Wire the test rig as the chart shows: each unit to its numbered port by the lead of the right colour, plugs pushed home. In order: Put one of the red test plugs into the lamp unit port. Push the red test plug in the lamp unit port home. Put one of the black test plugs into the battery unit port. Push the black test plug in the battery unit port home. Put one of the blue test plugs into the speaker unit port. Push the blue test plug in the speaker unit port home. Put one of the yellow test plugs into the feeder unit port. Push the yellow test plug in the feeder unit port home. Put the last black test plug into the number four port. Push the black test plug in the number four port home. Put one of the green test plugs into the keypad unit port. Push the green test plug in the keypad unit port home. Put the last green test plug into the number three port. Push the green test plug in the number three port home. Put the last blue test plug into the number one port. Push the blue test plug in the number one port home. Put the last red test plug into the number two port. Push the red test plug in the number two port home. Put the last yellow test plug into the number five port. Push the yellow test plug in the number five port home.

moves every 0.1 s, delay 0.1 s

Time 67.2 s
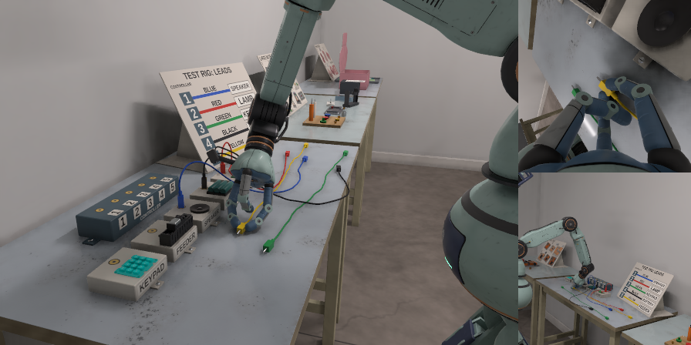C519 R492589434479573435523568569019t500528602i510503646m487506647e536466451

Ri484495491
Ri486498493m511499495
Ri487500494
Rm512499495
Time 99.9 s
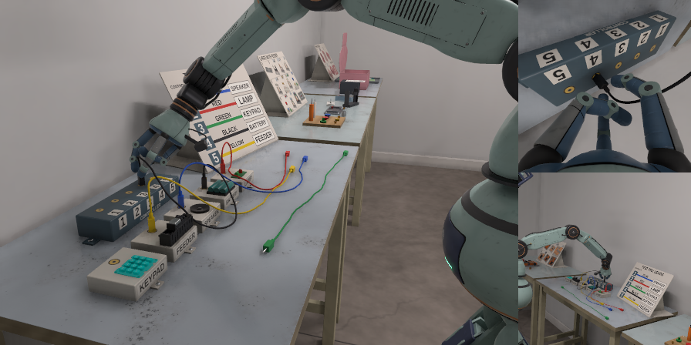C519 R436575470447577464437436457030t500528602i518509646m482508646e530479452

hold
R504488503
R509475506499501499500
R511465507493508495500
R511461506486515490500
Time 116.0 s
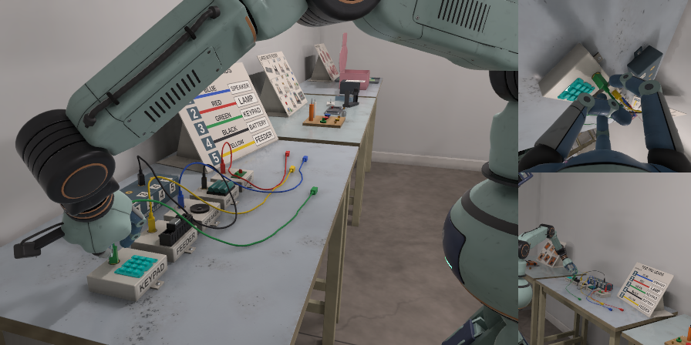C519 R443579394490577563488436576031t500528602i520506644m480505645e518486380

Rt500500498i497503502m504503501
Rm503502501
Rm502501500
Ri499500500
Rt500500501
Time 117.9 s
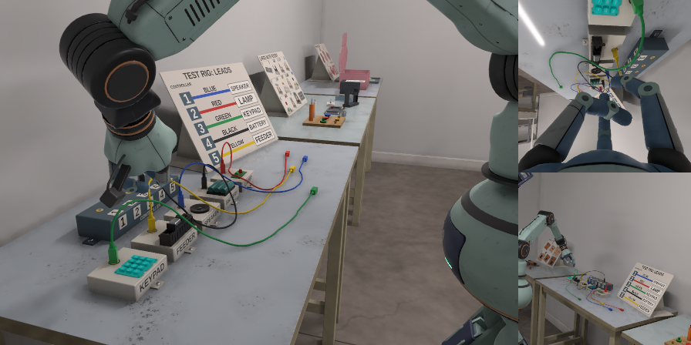C519 R462556405500577564422460549029t500528602i517509646m483509646e528461387

R538503540500481477500
R537504540499481477500
R538505540498481477500
R538505539498481478500
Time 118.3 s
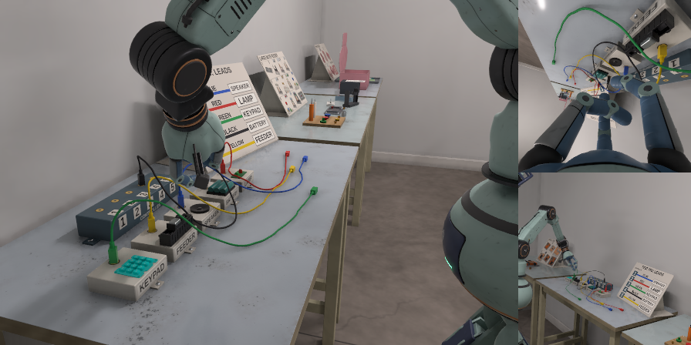C519 R479558422507577564403490522029t500528602i517509646m483509646e534450396

R537506539498481478500
R537507539498481478500
R536506540497481478500
R537506540496481478500
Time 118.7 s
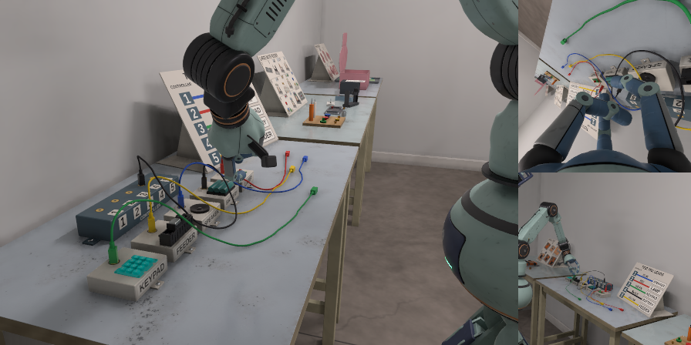C519 R496560439513576564403523493029t500528602i517509646m483509646e539444404

R538507540496481477500
R537509539496480477500
R535512538495480478500
R532516534495482479500
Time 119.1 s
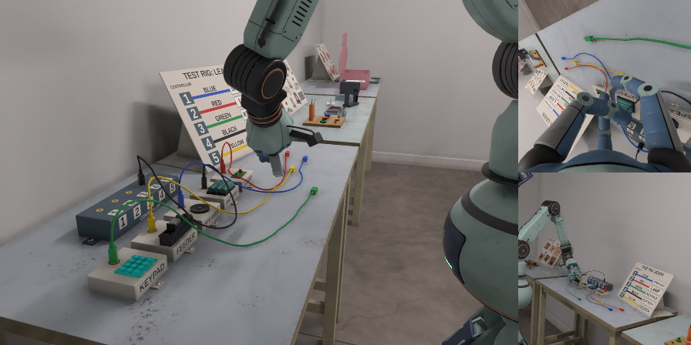C519 R512564455520575563422551464029t500528602i517509646m483509646e542442413

R529521531495483480500
R525527527495484481500
R522530524495485482500
R518527520495487485500
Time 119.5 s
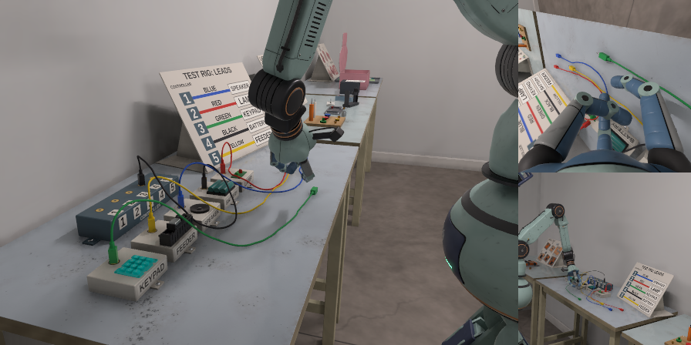C519 R525574468526574562451566442029t500528602i517509646m483509646e540446422

R515522515496489488500
R509512508498493493500
hold
R500500500
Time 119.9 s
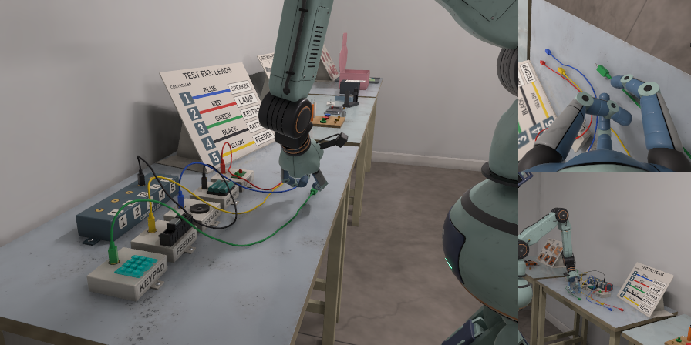C519 R530581474529573562470568434029t500528602i517509646m483509646e535452428

hold
R501500502
R504502509
R507505516500499500500
R509507520
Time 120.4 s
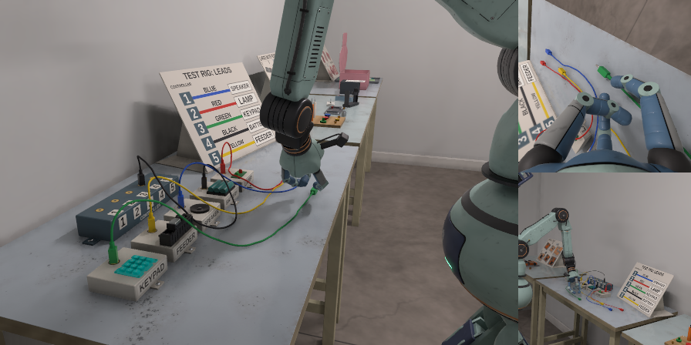C519 R531581475529573562470568434029t500528602i517509646m483509646e535453429

R509508519500499501500
R506509513500499501500
R503510507
R501510503
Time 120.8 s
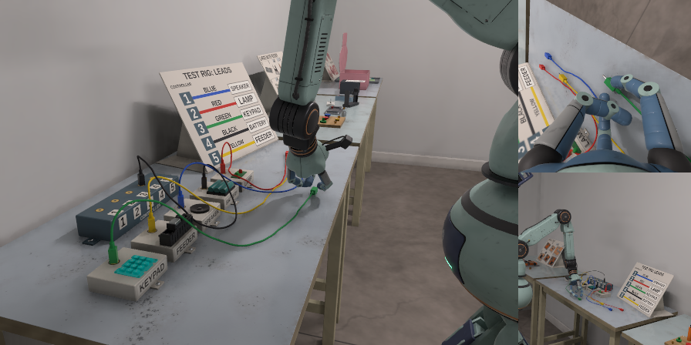C519 R534585483527573562470568433029t500528602i517509646m483509646e535455435

R501510501
hold
R500502500
hold
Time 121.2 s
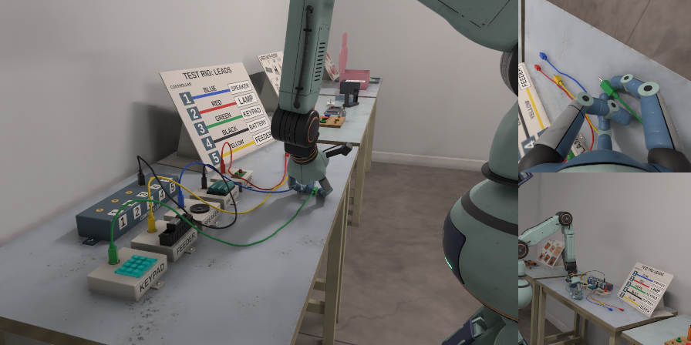C519 R534589483527573563470568433029t500528602i517509646m483509646e534458436

hold
Ri492496500m508496500
Ri488494497m512493497
Ri487493496m513493496
Ri486493493m515492493
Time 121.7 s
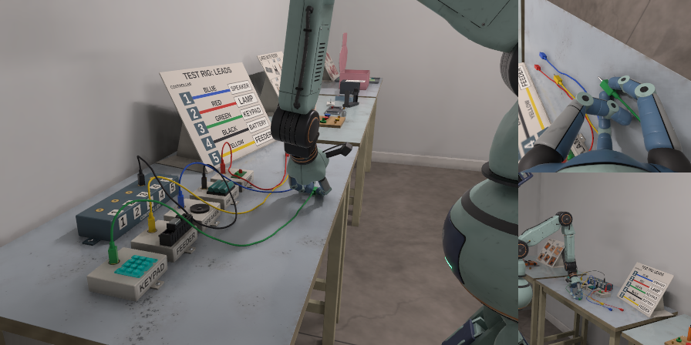C519 R534589483527573563470568433021t500528602i512506646m488506647e533458436

Ri484495493m516494492
Ri485497493m515496492
Rt500500499i485499494m515499493
hold
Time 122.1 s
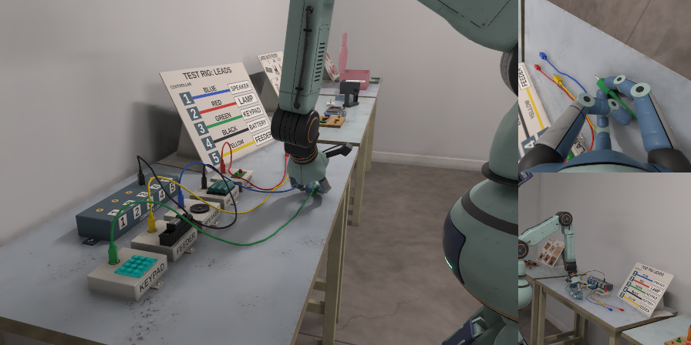C519 R534589483527573563470568433018t500528602i511502646m489501646e533458436

Ri485499493
hold
hold
R498486500
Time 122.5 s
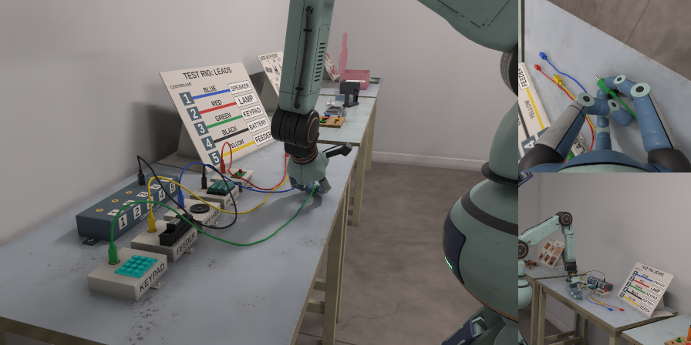C519 R534589483527573563470568433018t500528601i512502646m489502646e533458436

R494472500498501501500
R485465498494503506500
R476463497489504510500
R471462497487505511500
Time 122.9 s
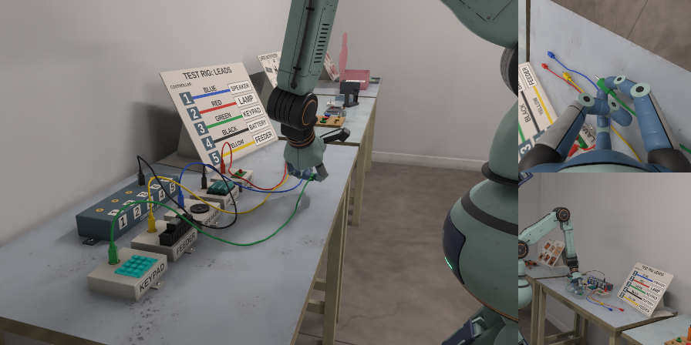C519 R531579483525577559467564431018t500528601i512502646m489502646e540449434

R468463496487506512500
R468466493487506512500
R469469489487505512500
R470474485486505512500
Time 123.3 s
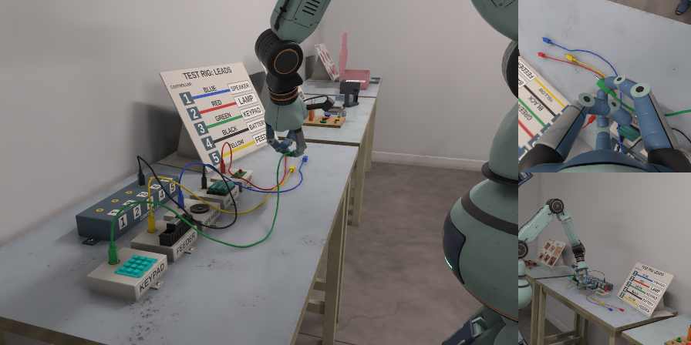C519 R518564480515590542451543424018t500528601i512502646m489502646e553437430

R470479480486506512500
R469485474486506512500
R470489470487505512500
R470493470487505512500
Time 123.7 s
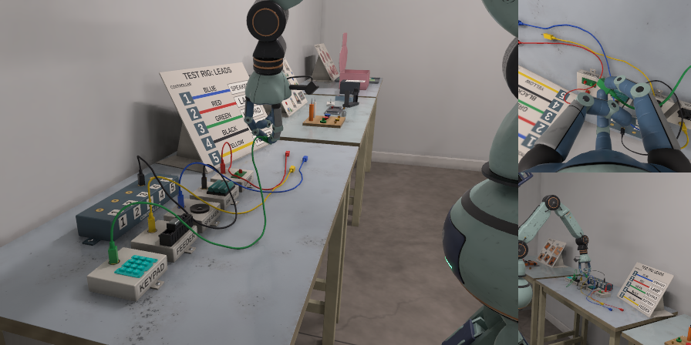C519 R504555471500597523439518423018t500528601i512502646m489502646e558433428

R468496471486506513500
R465498477486506513500
R462498483486505512500
R460500490486505512500
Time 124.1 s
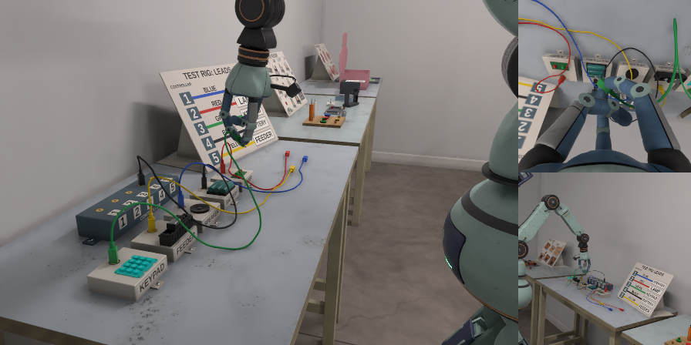C519 R489552459483598505431492428018t500528601i512502646m489502646e558433427

R457501496486505513500
R455502501486505513500
R453503504486506512500
R453504506486506512500
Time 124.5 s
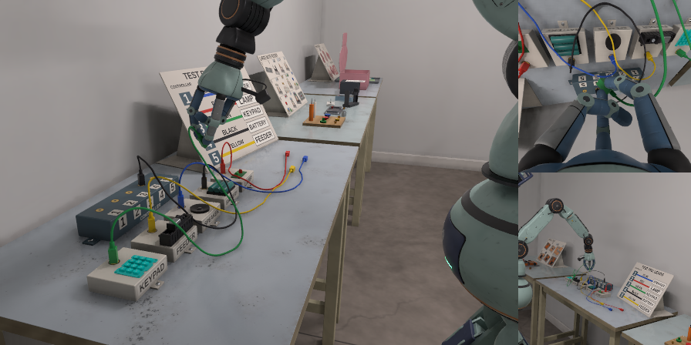C519 R470552456466593488430467437018t500528601i512502646m489502646e551439432

R453504505486505513500
R453503505486505513500
R454503506487506513500
R454505505487506513500
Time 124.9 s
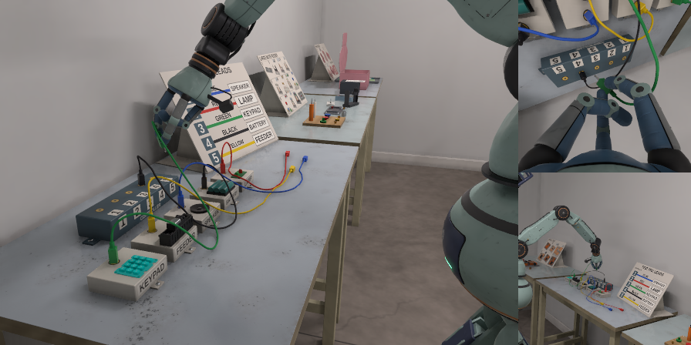C519 R449552458449582475433443451018t500528601i512502646m489502646e542450439

R457507504487506512500
R468517503490504510500
R481527501493503507500
R494533499
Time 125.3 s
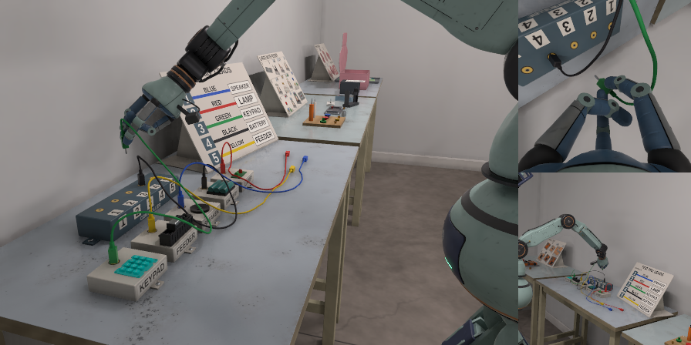C519 R431555460434568467441426467018t500528601i512502646m489502646e534464445

R504533497
R509528496
R511521496
R507512498
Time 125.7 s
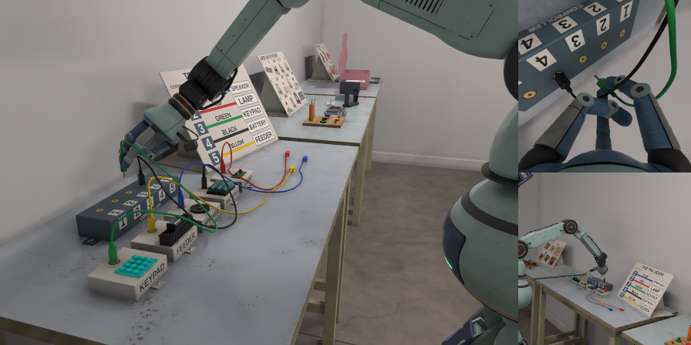C519 R431567460432565466443424470018t500528601i512502646m489502646e531471447

hold
hold
hold
R501504499
R501509498499500500500
